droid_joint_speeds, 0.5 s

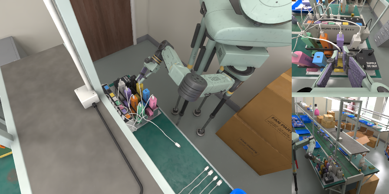R joints 48 114 90 123 113 102 -121, 197 -515 206, 49 -59 -65, -75 -66 4, 11. Torso joints 620. Base. Camera 831 -431 928, -57 -4 -82, -8 100 0

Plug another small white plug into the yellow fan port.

[0.01, -0.02, 0.03, 0.01, 0.03, -0.01, -0.02, 1.00, 0.000, 0.000, 0.000, 0.000]
